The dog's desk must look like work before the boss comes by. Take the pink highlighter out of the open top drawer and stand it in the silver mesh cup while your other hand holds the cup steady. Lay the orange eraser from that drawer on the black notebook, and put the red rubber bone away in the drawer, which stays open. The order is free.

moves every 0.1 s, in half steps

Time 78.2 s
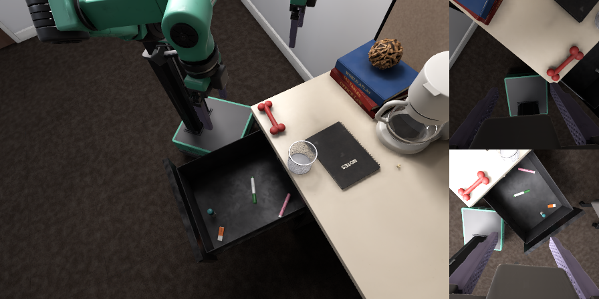C564 R477618331500600500464500407080e408566358 L534640411500600500464500407080e523586485

R498498502500500500460 L498498502500500500460
R496516504500504500460 L500494496498502496460
R492544504500508500462 L503488486493508490460
R488572503502512498500 L504478472489512487460
R486590503502518496500e484516495 L506470460487512485488
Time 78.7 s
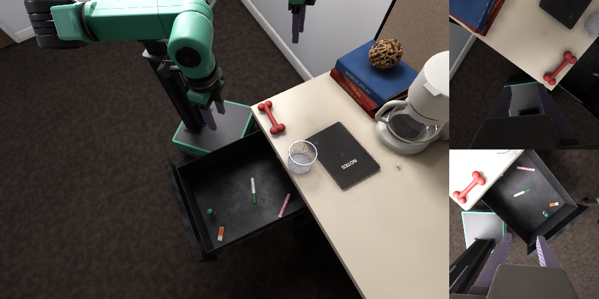C564 R476630331501600501457501410034e406568356 L535636406507600494458498409035e523585484

R486604503502522498500e490508499 L507462450483514483500
R484614503500522498500e498508494 L509456441481518481500
R486620503500524496500e505510490 L510452435479520479500
R488620501502528496500e513512485 L508448429479520477500
R490620499502532496500e523518477 L506446428477520477500
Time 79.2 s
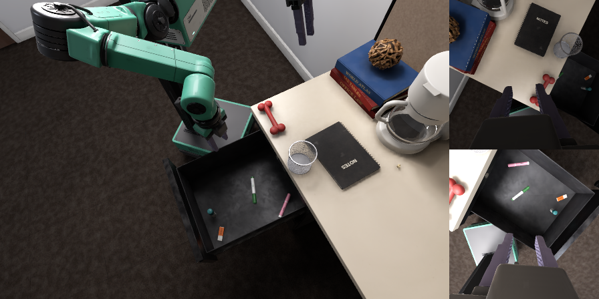C564 R472663331504600503436504423034e406571354 L537624387523594474442492419035e520582477

R496620494502538494500e528526470 L508448429477520477500
R504610492500544492500 L508448431477520477500
R511594485500548492500 L506448430479520477500
R519576481500550492500 L504446430479520477500
R527558476500550492500 L504446430479520475500
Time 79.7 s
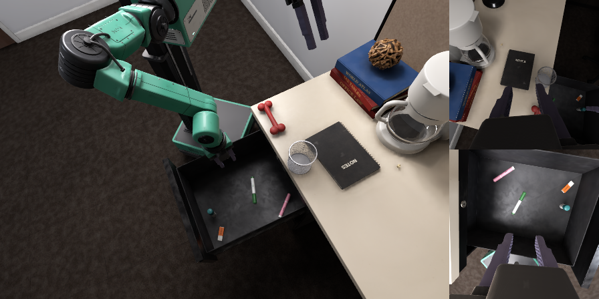C564 R475690327510599502410510457034e413582346 L540610367535580451425492434035e516580470

R533542474498552492500 L504448430479520477500e484496473
R538532470498552492500 L502450432479520479500e482494473
R540524470498548492500 L503454444481516481500e487502475
R540516470496542492500 L501462454485514483500e489506479
R540510466496540492500e474630503 L500468460485512485500
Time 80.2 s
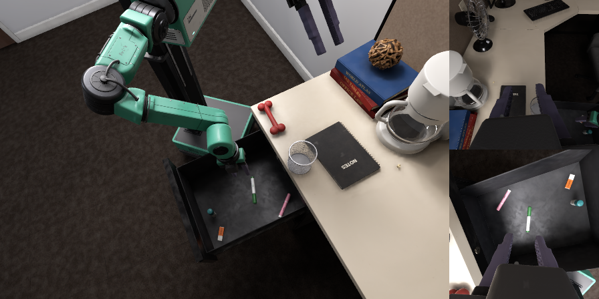C564 R486698319516599494401516500034e413601341 L540598350538564433415497448035e512580463

R544510457496542492500e489666519 L500470464485512487500
R551508453496544494500 L500470464485512487500
R564506458496542494500 L500476472485512489500
R568504456494538496500 L501484482485512491500
R564498456494532498500 L500490494
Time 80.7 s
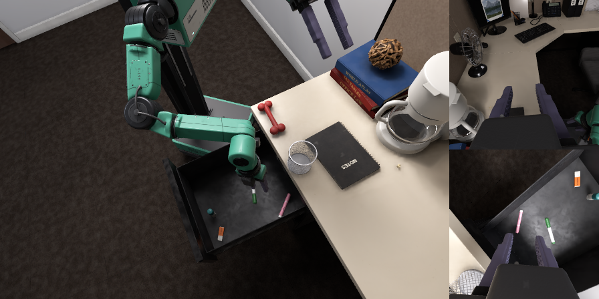C564 R502701306516598485409521536034e422634346 L541592341536551422409500458035e512582460

R556496463496524496500 L498494502496502498500
R533496478496514496500
R510494491
hold
hold
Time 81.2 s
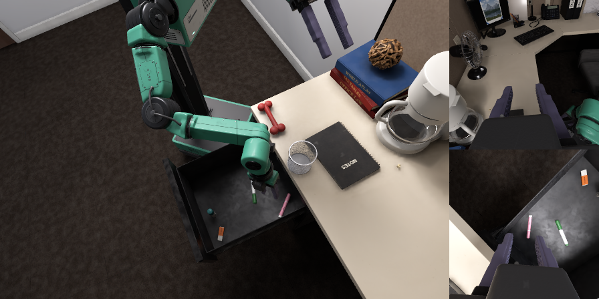C564 R508700302516597482413523544034e432638348 L540591341536550421409500458035e512582461

R498498502
hold
L500498506
L498498508
hold
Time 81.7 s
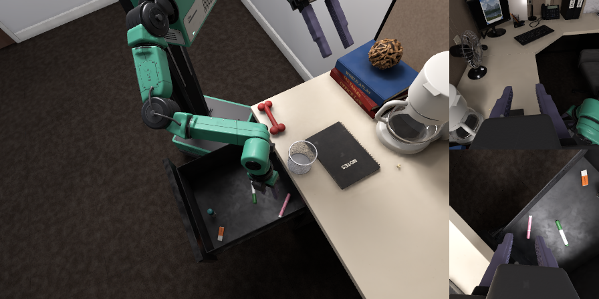C564 R508701302516597482413523544034e432638348 L541592342536550421409500458035e512582461

hold
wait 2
R498500502 L498502502
R498508502e506510500 L498508504e498510496
R498516502e506520500 L498516504e498520496
R500522502e504528500 L498524504e498530496
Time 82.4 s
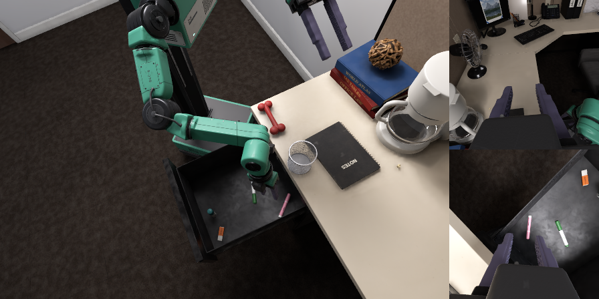C564 R508703301516597482413523544034e432640348 L541594342536550421409500458035e512584461

R500530504e504536500 L498532504e498536496
R498538502e504540500 L498538504e498540496
R498544502e506542502 L498542504e500544498
R498548502e506544504 L498546504e502546498
R498542504e506542502 L498542502e500542498
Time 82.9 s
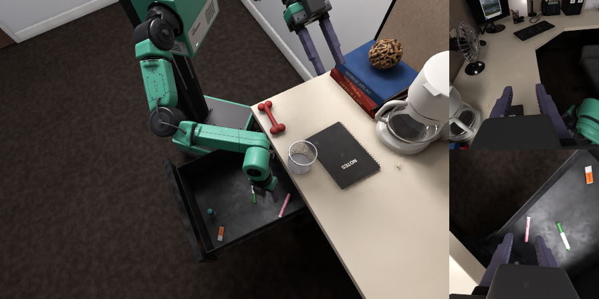C564 R508715302516597482413523544034e433651348 L541606342536550421409500458035e513595461

R498534502e504538500 L500538502e498540496
R498534502500500500500e504538500 L498536504e498540496
R498536502e506540500 L496538504e498542498
R500538502e506542502 L498538504e498542498
R500540502e504542502 L500540504e498542496
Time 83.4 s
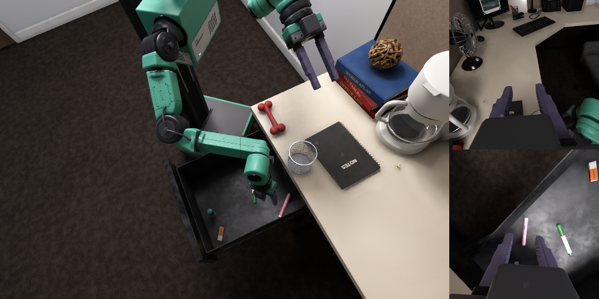C564 R508726302516597482413522544034e433662348 L541617342536550421409500458035e513606461

R498538502e502542500 L500538504e498542496
R498536502e502542500 L498538502e498542496
R498540502e504542502 L496540502e500544496
R498536502e504540500 L498536504e498540496
R498536502e504540500 L500538504e498540498
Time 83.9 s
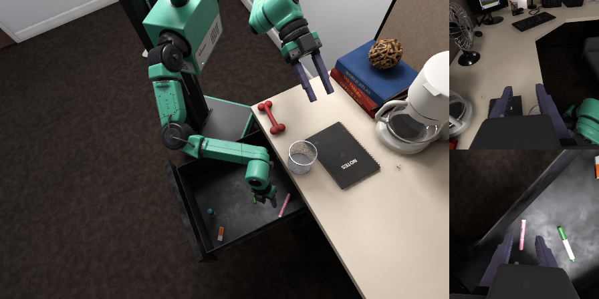C564 R508737302516597482413522544034e433674348 L541628342536550421409500458035e513618461

R500536502e504540500 L498538504e498542496
R500538502e504542502 L498540502e500544496
R498536502e504540502 L498538502e498542496
R498536502e502538500 L498534504e498538498
R498536502e504540500 L498536504e498540498
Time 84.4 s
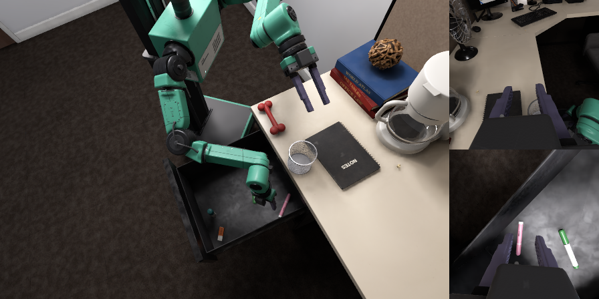C564 R508749302516597482413522544034e433685348 L541639342536550421409500458035e513629461

R498538502e504542502 L498540504e500542498
R500536502e504540502 L498538502e498542496
R500536500e504540500 L498536502e498540496
R498538502e504540500 L498538502e498542498
R498538502e502540500 L498538504e500542498
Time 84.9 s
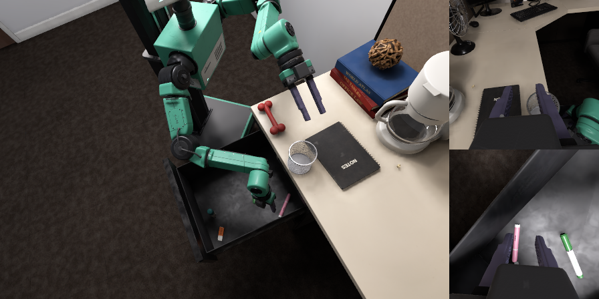C564 R508760302516597482413522544034e433696348 L541651342536550421409500458035e513640461

R498536502e502540500 L498538504e500542498
R500536502e504540500 L500536504e498540496
R500538502e504542502 L500538502e498542496
R498538500e504542502 L498538502e498542496
R498536502e502540500 L498536502e498540498
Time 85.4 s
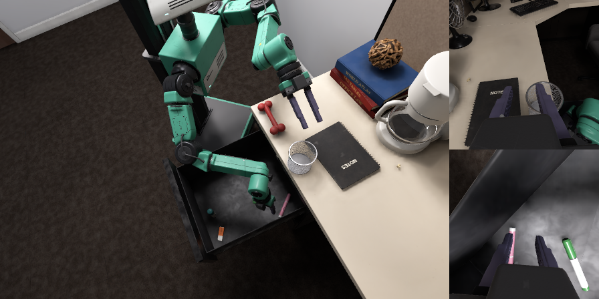C564 R508771302516597482413522544034e433707348 L541662342536550421409500458035e513651461

R498530502e502538500 L498532504e498538496
R498522502e502534498 L498524504e496534496
R500516502e502524498 L498516502e496524496
R500508502e504512500 L498508502e498512496
hold
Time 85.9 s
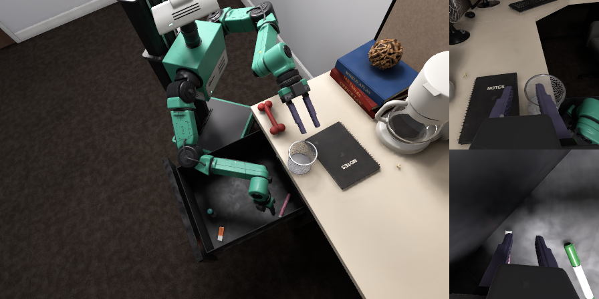C564 R508777302516597482413523544034e432715348 L541668342536550421409500458035e512658461

hold
R520520503 L504516494
R540540504 L507534482
R546546503 L511540477
R542544504 L509536479
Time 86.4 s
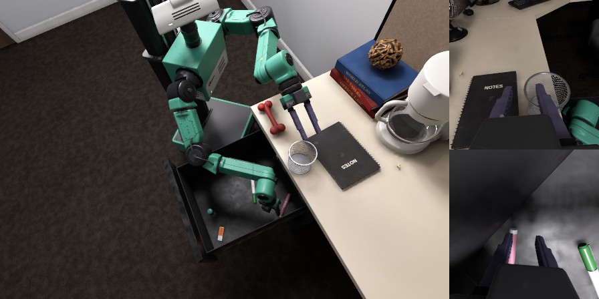C564 R515785302516597483413522544034e442717351 L542674338536550421409500458035e511662458

R536536504 L507530482
R528530502 L507526484
R520524503 L505524484
R512516503498500500500 L505520488
R506508502 L504514492
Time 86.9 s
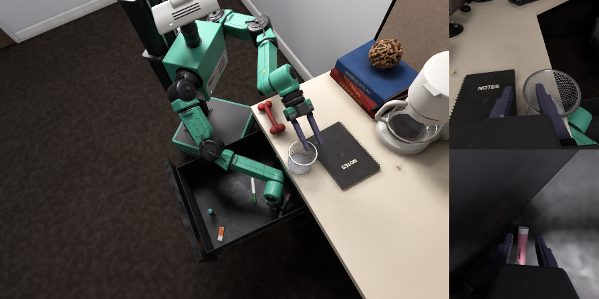C564 R522793303516597482413522544034e454718356 L545682333536550421409500458035e509666452

R504502502500500500490 L502508494500500500484
R500502502500500500500 L502504498
R500502502 L500502500
hold
hold
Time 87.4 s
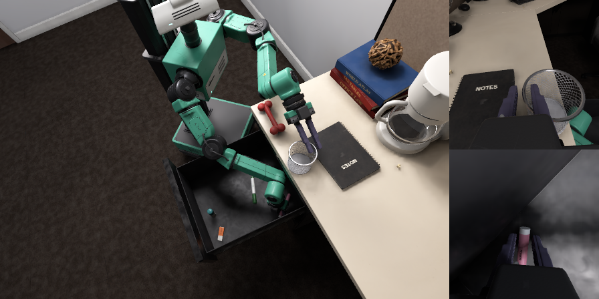C564 R522794303516597482413522544024e456717357 L545683332536550421409500458019e507667450

hold
R500498502500500500488 L500498502500500500486
hold
L498500504
hold
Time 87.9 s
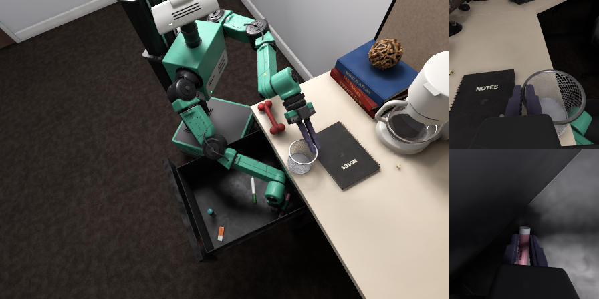C564 R523794303516597483413522544015e456717358 L545683332536550421409500458006e507667450

hold
hold
R496498502498500500496
R496496502
R490488501
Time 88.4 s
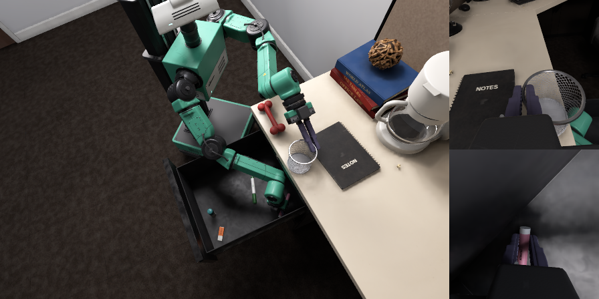C564 R522794303516597482413522544015e455717357 L545683332536550421409500458006e507667451

R484480501
R474476499
R468472500
R464466500
R462458500500498500500
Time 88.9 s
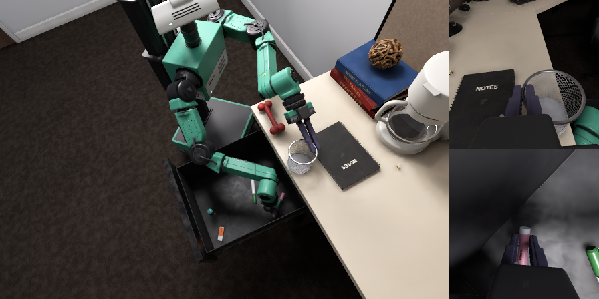C564 R514786302516597481413523543015e443718353 L545683332536550421409500458006e507668451

R472440502498490500500
R486418505494482500500e458472474
R498400504490470499500
R506388502488460497500
R514384499486456493500
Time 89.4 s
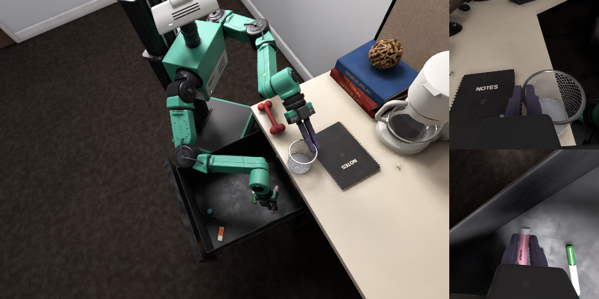C564 R513761302524595478405528517015e431711346 L545683332536550421409500458006e507668451

R520386497485456491500
R522388497485454489500
R522390499485454489500
R522390499485456487500
R522388499487456485500
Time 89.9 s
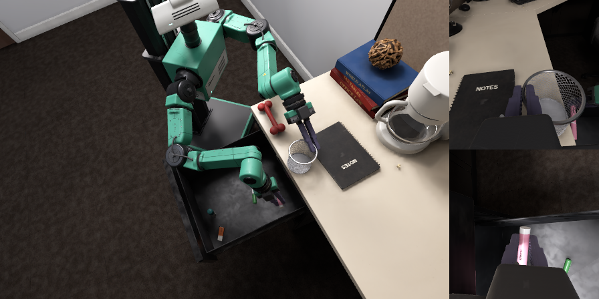C564 R519730302544587479412537472015e427701342 L545683332536550421409500458006e507668451

R522386501485456483500
R520384503485456483500
R516380503483458481500
R514378505481460479500
R513378509479462477500
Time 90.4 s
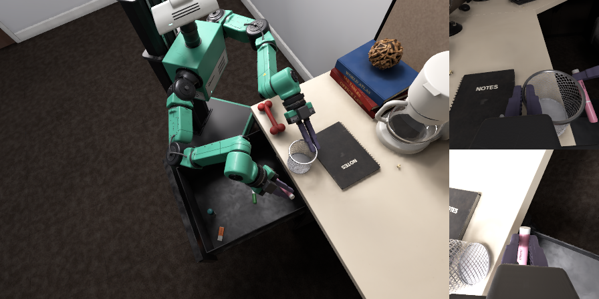C564 R524698302565575487438543434015e430695340 L545683332536550421409500458006e507668451

R513378513479464475500
R511382517478466473500e518478497
R511386523476466473500e514480499
R514396529476466471500e516482499
R516406537476468471500
